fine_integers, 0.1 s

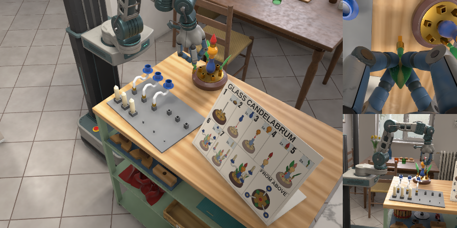R 590 -20 220, 7 16 -99, 65 74 16, 11, tips 0 -15 157, 16 0 156, 0 15 157, -15 0 157. Base. Camera 1267 -898 1042, -47 51 -72, 74 67 0
59044,-2019,22005,10940,29251,2703,1066,0,-1467,15697,1586,0,15632,0,1498,15671,-1523,0,15697,0,0,0

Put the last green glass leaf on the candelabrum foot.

58350,-180,21701,7088,30285,3044,38,0,-973,15484,894,-100,15321,0,838,15301,-747,0,15310,-2,0,0
